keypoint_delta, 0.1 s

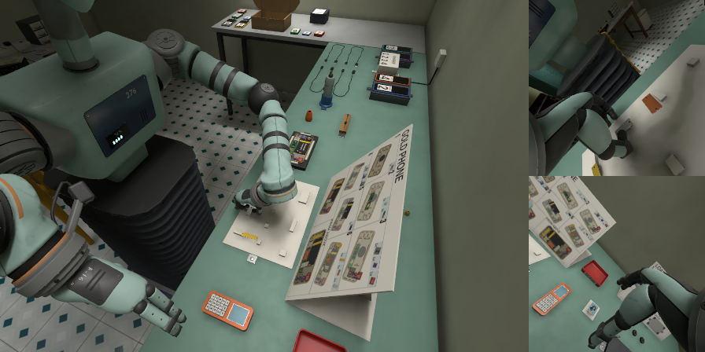R -164 361 99, 0 100 0, 93 0 -38, 81, tips 13 -10 103, 18 89 104, 3 90 105. L -61 617 426, 0 100 0, 93 0 -37, 13, tips 15 -22 90, 14 -57 92, 5 -36 63. Base. Camera 629, -2 74 68, 100 2 0

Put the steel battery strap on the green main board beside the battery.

R500500500 L500506500505501498496501501t500501501i500500500m499500500 B500500500
